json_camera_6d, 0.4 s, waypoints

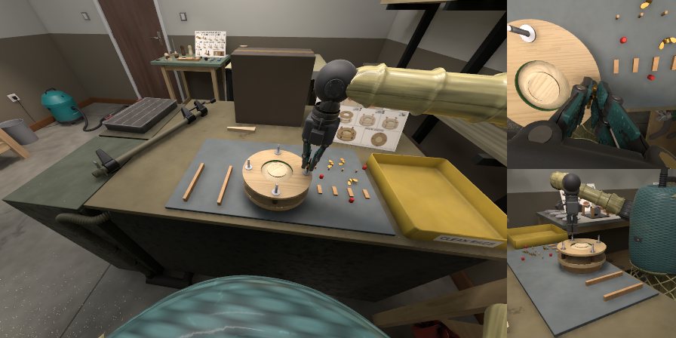R 178 -24 534, -1 72 69, 88 33 -34, 11. Camera 516, 0 -73 -69
{"arm": {"position": [0.178, -0.024, 0.534], "rotation": [0.472, -0.609, 0.637, 0.882, 0.332, -0.335], "gripper": 0.011}}

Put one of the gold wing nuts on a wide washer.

{"arm": {"position": [0.179, -0.009, 0.549], "rotation": [0.472, -0.609, 0.637, 0.882, 0.332, -0.335], "gripper": 0.007}}
